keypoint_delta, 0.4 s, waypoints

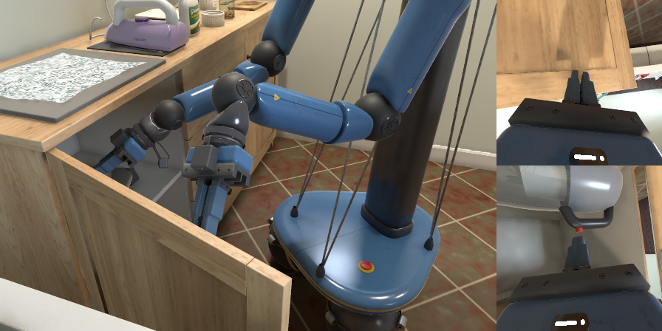R -370 515 824, -78 53 -33, 38 0 -92, 0. L -66 379 448, -19 62 -76, 86 -27 -43, 7. Camera 702, 0 52 86, 100 0 0

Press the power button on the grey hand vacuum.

R471505487499501504499501504 L526481528541489482464513520
